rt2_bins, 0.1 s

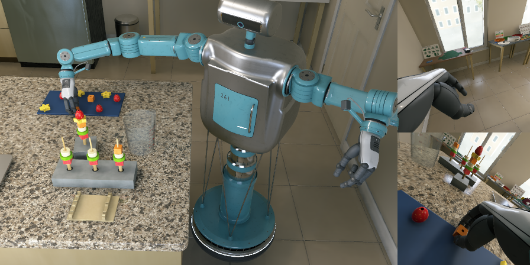R 454 -599 26, -8 12 -99, 83 55 0, 19, tips 15 29 124, 22 64 125, 4 63 126. L 456 509 291, 34 -37 -87, -73 -68 0, 14, tips 15 -27 124, 15 -67 125, 7 -44 74. Base. Camera 1266 604 991, -65 -44 -62, -59 81 4

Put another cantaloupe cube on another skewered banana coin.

0 129 129 140 128 128 128 242 128 128 128 128 128 128 128 128 128 128 128 128 128 128 128 217 128 128 128 128 128 128 128 128 128 128 128 128
